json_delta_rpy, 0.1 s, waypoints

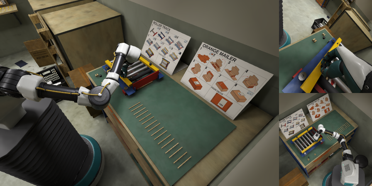R 443 -481 121, 0 -1 -100, 46 89 -1, 9, tips 14 33 125, 24 57 125, 6 57 125, -10 43 56, -22 42 51. Base. Camera -274 -800 757, 66 20 -73, 23 -97 -6

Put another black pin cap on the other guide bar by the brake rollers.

{"arm": {"position": {"x": -0.4, "y": -0.2, "z": -5.5}, "rotation": {"roll": 0.5, "pitch": -0.5, "yaw": 0.0}, "grip": 0.00, "thumb": {"thumb_x": 0.5, "thumb_y": 18.8, "thumb_z": -6.2}, "index": {"index_x": -2.0, "index_y": -9.4, "index_z": -3.7}, "middle": {"middle_x": -0.6, "middle_y": -10.8, "middle_z": -5.5}, "ring": {"ring_x": -0.1, "ring_y": 0.2, "ring_z": -0.1}, "little": {"little_x": 0.4, "little_y": 0.0, "little_z": -0.1}}, "base": {"forward": -0.1, "left": -0.1, "turn_left": 0.0}}
